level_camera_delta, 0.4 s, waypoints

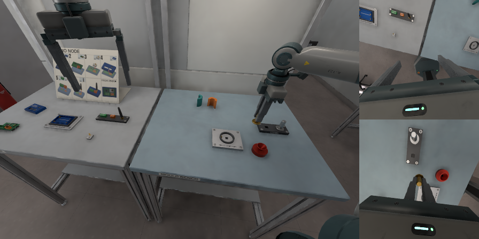R 346 416 481, 1 100 0, -15 0 -99, 18. L -218 197 376, 0 100 0, 97 0 25, 128. Camera 518, 0 67 74, 100 0 0

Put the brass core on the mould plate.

R400515468500501501482 L501500500500500500500
